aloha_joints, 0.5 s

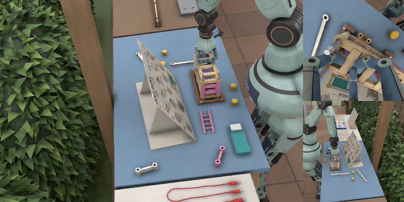R joints 36 27 139 13 9 -140, 246 -198 113, 0 -3 -100, -1 100 -3, 19, tips 0 -30 135, 8 6 131, -11 6 132. Torso joints 308. Base. Camera 497 1050 1164, 1 -70 -71, -99 8 -10
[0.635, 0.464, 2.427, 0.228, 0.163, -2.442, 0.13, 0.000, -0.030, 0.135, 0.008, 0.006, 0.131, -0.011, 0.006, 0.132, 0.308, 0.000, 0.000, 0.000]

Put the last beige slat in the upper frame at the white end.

[0.634, 0.463, 2.426, 0.220, 0.164, -2.435, 0.10, 0.000, -0.027, 0.134, 0.007, 0.006, 0.132, -0.008, 0.007, 0.132, 0.308, 0.000, 0.000, 0.000]
